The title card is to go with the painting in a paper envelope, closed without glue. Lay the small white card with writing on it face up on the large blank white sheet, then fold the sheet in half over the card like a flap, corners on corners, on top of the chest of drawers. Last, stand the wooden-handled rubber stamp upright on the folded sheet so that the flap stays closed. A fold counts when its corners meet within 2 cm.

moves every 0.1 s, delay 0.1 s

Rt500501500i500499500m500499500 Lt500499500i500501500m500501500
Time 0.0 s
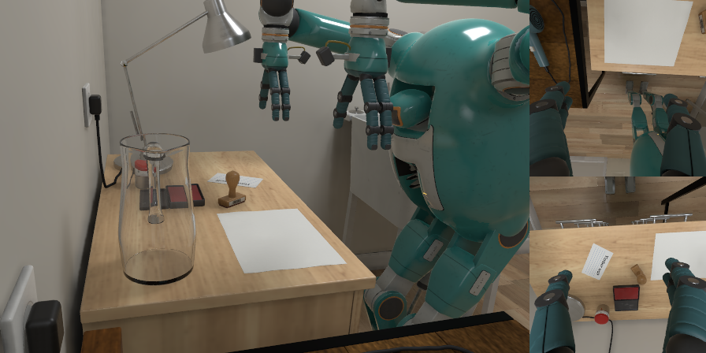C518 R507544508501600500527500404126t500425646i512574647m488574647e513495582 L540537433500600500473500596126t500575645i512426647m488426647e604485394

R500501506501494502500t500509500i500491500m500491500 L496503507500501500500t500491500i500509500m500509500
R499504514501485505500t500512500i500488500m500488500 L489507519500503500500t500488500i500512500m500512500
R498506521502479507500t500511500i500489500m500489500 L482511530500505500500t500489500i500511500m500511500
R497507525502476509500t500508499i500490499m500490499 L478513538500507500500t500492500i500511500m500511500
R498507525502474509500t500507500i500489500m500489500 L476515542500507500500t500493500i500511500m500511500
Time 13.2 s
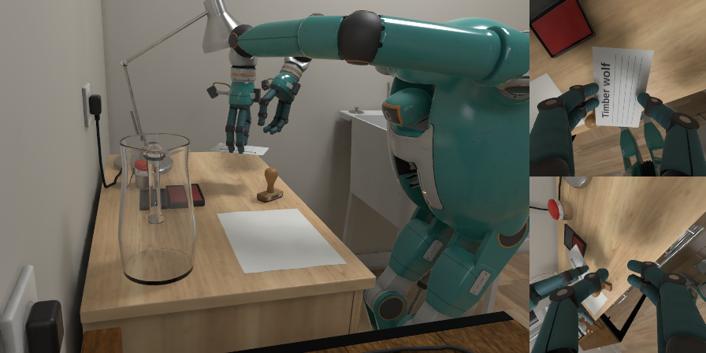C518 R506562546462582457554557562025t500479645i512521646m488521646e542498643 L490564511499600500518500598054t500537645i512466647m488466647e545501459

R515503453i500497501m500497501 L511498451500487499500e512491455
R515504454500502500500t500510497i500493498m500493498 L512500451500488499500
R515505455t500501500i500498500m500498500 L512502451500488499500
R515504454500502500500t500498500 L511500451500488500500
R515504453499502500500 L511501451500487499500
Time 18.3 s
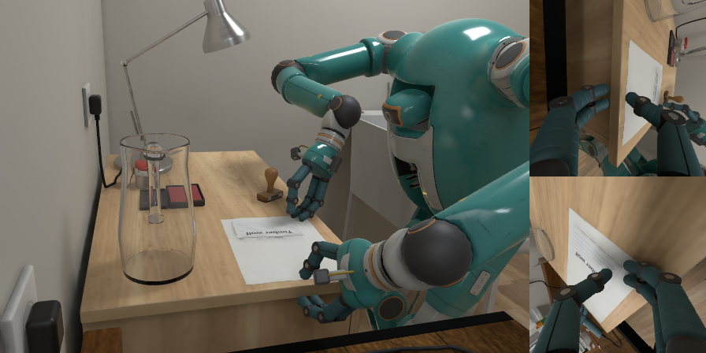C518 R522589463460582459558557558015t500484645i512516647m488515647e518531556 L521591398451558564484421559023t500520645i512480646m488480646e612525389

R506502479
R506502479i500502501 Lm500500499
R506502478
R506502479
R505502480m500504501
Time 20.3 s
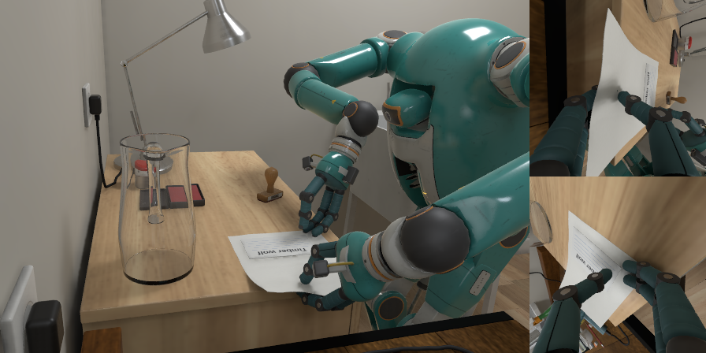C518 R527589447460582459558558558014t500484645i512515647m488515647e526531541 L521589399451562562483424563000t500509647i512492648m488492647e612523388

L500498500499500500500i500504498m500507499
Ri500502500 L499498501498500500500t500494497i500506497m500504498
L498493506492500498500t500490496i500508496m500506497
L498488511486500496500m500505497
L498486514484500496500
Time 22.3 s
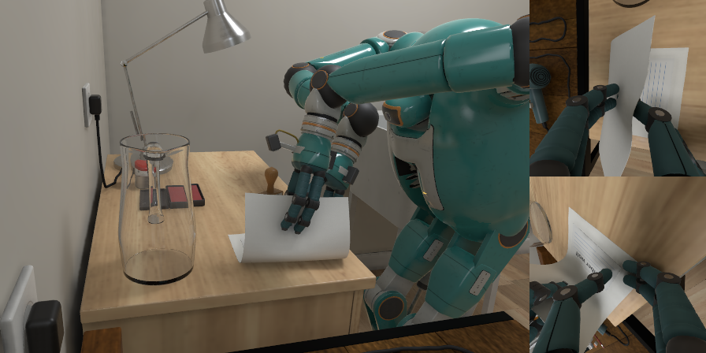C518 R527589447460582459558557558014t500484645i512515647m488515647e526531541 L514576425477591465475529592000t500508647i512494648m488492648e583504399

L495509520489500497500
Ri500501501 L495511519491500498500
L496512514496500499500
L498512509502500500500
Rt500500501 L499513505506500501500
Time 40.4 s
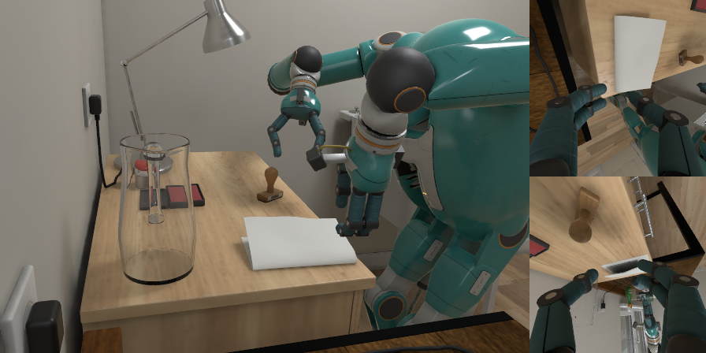C518 R520563488489579439598500482055t500464646i512535647m488535647e516535596 L532562403492587550486450585031t500524646i512477646m488476647e610505389

R481509531
R484508526
R491505515
R497502505
hold
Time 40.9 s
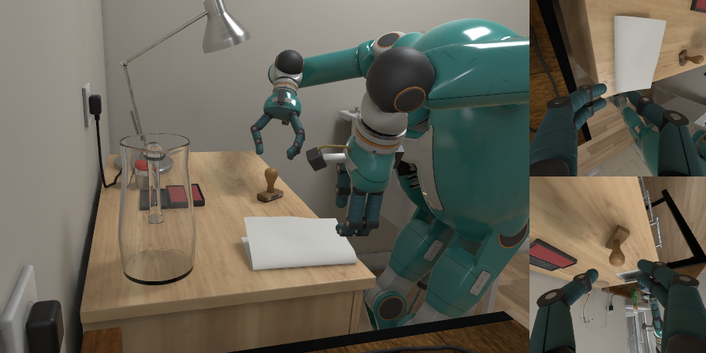C518 R511567503489579439598500482055t500464646i512535647m488535647e521534612 L532562403492587549486450585031t500524646i512477646m488476647e610505389

hold
R498509495
R496517489
R496519487
R497516489
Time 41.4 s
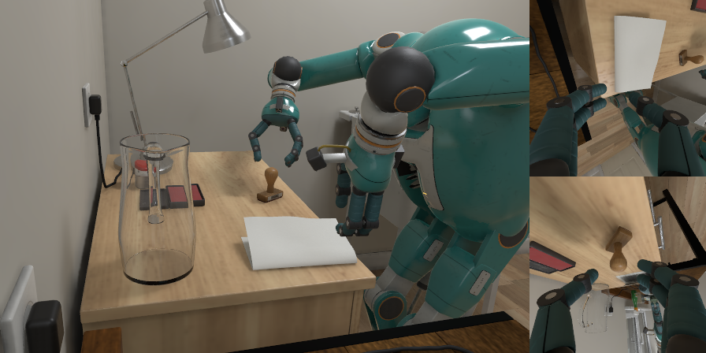C518 R510572500489579439598500482055t500464646i512535647m488535647e521537610 L532562403492587549486450586031t500524646i512477646m488476647e610505389

R498515489
R498514490
R499509494
hold
hold
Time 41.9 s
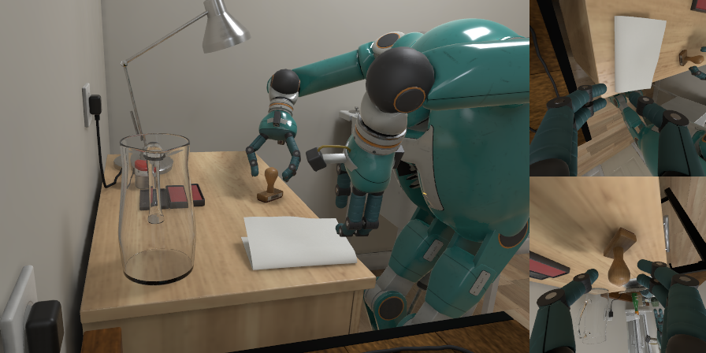C518 R509578495489579439598500482055t500464646i512535647m488535647e521541605 L532562403492587549486450586031t500524646i512477646m488476647e610505389

hold
Rt500505500i500495500m500495500
hold
Rt500505500i500495500m500495500
Rt500506500i500495500m500494500
Rt500506500i500495500m500494500
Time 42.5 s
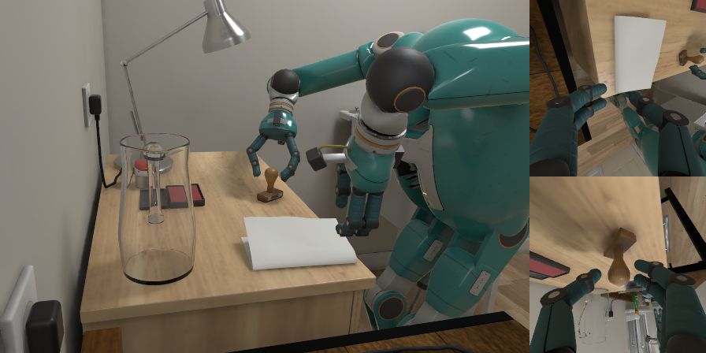C518 R509578495489579439598500482045t500468646i512531647m488530647e521541605 L532562403492587549486450586031t500524646i512477646m488476647e610505389

Rt500506500i500495500m500494500
Rt500506500i500495500m500494500
Rt500506500i500495500m500494500
Rt500506500i500495500m500494500
Rt500506500i500495500m500494500
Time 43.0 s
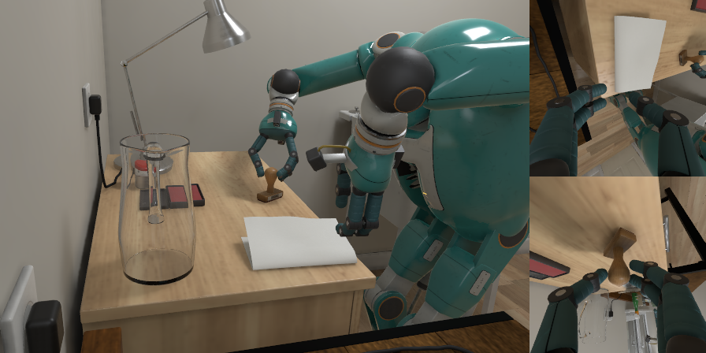C518 R509578495489579439598500482027t500478646i512523647m488521647e521541605 L532562403492587549486450586031t500524646i512477646m488476647e610505389

Rt500501500i500495500m500499500
Ri500495500
Rt500504499i500499500m500496499
Rt500509497i500497499m500493498
Rt500512496i500495498m500491497
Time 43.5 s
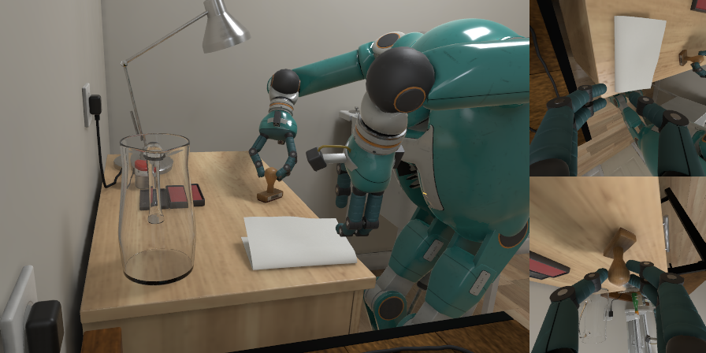C518 R509578495489579439598500482025t500479646i512520647m488521647e521541605 L532562403492587549486450585031t500524646i512477646m488476647e610505389

hold
Rt500510497
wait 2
R500489499
R501478496
R502473487
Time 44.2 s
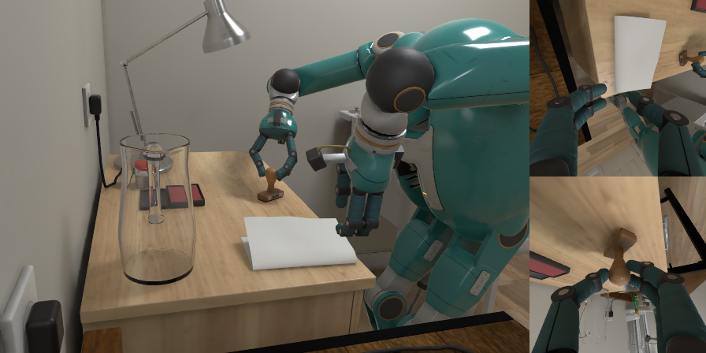C518 R509575495489579439598500482023t500480646i512519647m488521647e519539604 L532562403492587549486450586031t500524646i512477646m488476647e610505389

R504474476
R506474465
R507476458500501500500
R507482459500505500500
R507488461500509500500
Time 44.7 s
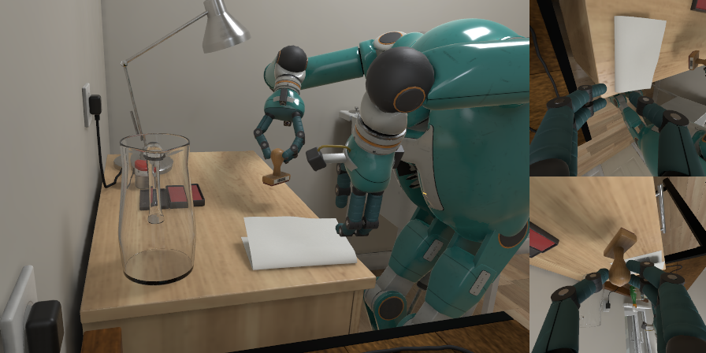C518 R511563481489579440598500482023t500480646i512520647m488521647e515534589 L532562403492587549486450586031t500524646i512477646m488476647e610505389

R507493462499513500500
R507496463499516500500
R508498461500518500500
R508499460500518500500i500494498
R508500460500518500500t500511496i500493497m500490497
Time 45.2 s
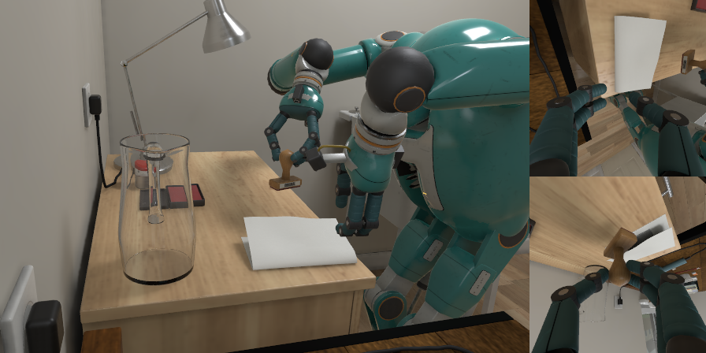C518 R515559460474579444591500458023t500480646i512520647m488521647e516531564 L532562403492587549486450586031t500524646i512477646m488476647e610505389

R507500460500518500500t500512496i500492497
R507500460499518501500m500489497
R507502461499517501500
R506510470500513500500
R504519481500508500500
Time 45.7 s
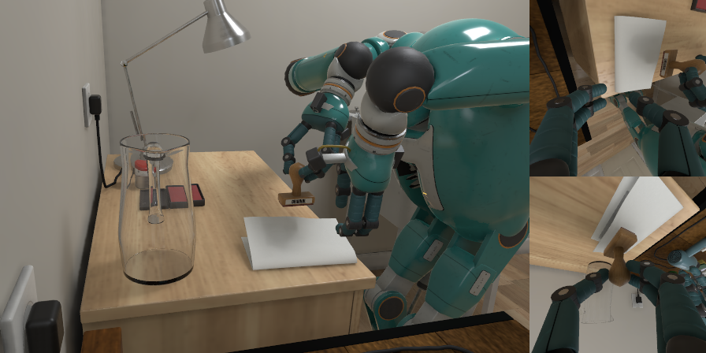C518 R520560437456579457570500429022t500480646i512519646m488520647e530527533 L532562403492587549486450586031t500524646i512477646m488476647e610505389

R501525493
R500526500499501500500t500509497i500495498m500492497
R499523503
R500519504
R500515503
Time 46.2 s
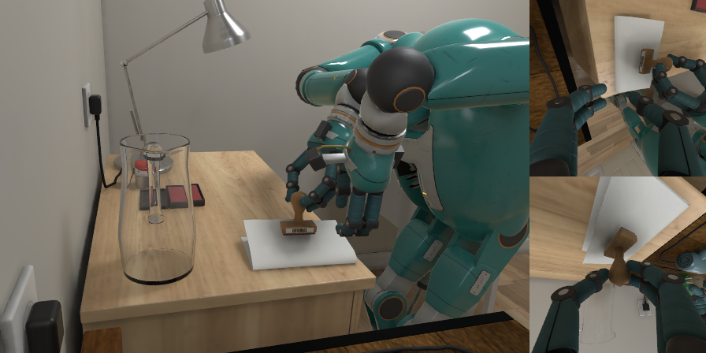C518 R520572435454579459566500425023t500480646i512520646m488521647e533534532 L532562403492587549486450586031t500524646i512477646m488476647e610505389

R500512502
R499506501
hold
hold
hold
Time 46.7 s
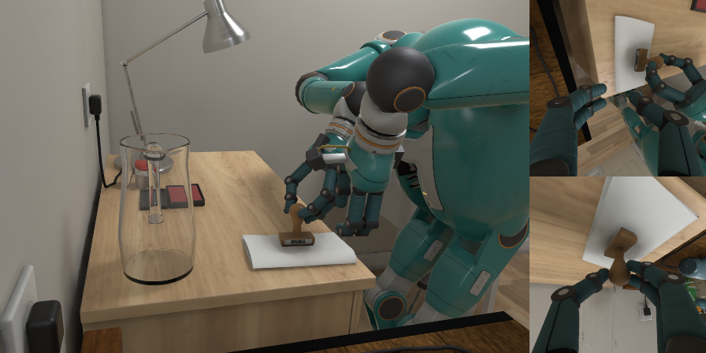C518 R520576435454579459566499425023t500480646i512520646m488521647e533535533 L532562403492587549486450586031t500524646i512477646m488476647e610505389

Rt500505498i500497499m500496499
Rt500499500i500499500m500499500
Rt500498500i500501500m500501500
Rt500498500i500503500m500503500
Rt500497500i500505500m500504500
Rt500492500i500509500m500508500
Rt500488499i500511500m500510499
Ri500508500
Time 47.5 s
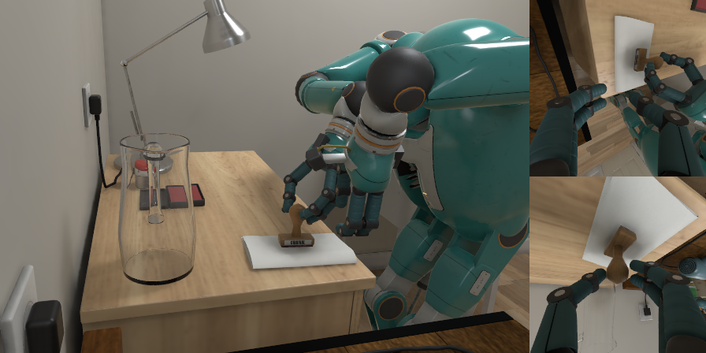C518 R520576435454579459566499425040t500471646i512528646m488528647e533535533 L532562403492587549486450586031t500524646i512477646m488476647e610505389

hold
Rt500498500m500502500
hold
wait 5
R503496502
R508488506
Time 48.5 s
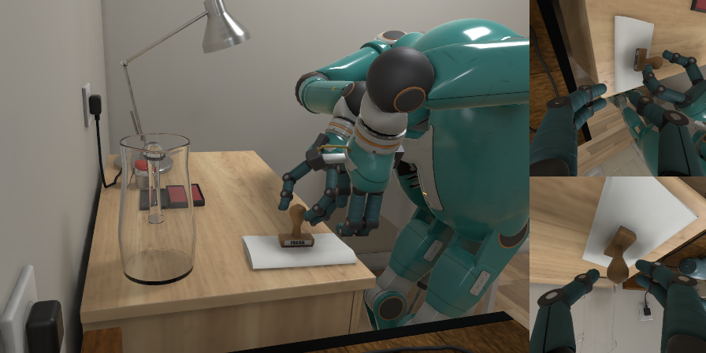C518 R521576436454579459566499425050t500465645i512532646m488533646e533535533 L532562403492587549486450585031t500524646i512477646m488476647e610505389

R511481510
R512479511
R513478511
R512477510
R512473510
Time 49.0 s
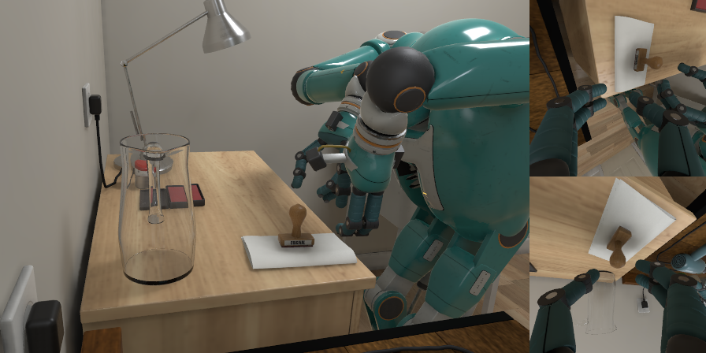C518 R526566441454579459566499425050t500465645i512532646m488533646e530533535 L532562403492587550486450585031t500524646i512477646m488476647e610505389

R512468510
R512466509
R510470508
R506479505
R502490502
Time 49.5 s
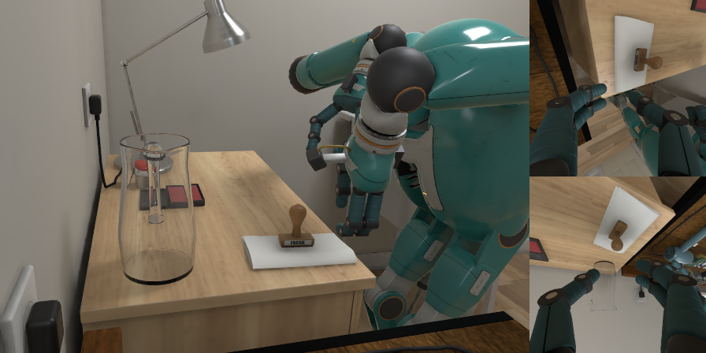C518 R532549446454579459566499425050t500465645i512532646m488533646e528525535 L532562403492587549486450585031t500524646i512477646m488476647e610505389

hold
R500500500
hold
hold
hold
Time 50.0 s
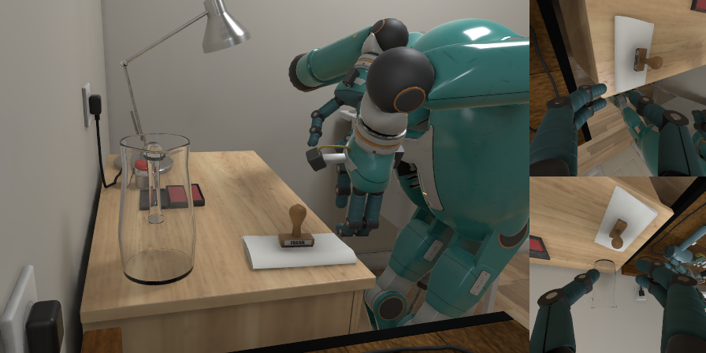C518 R532548446454579459566500425050t500465645i512532646m488533646e528524535 L532562403492587549486450585031t500524646i512477646m488476647e610505389

hold
hold
hold
hold
hold
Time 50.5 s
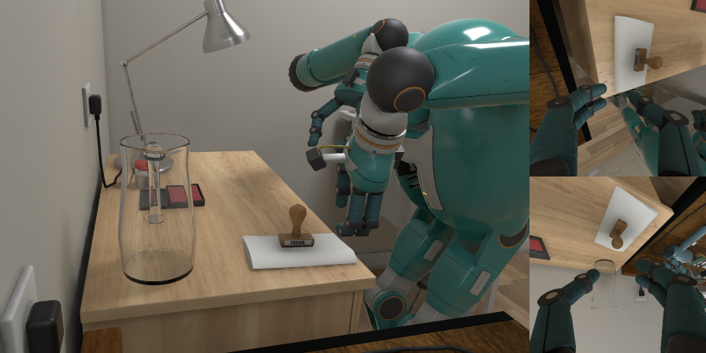C518 R532548446454579459566500425050t500465645i512532646m488533646e528524535 L532562403492587549486450585031t500524646i512477646m488476647e610505389

done
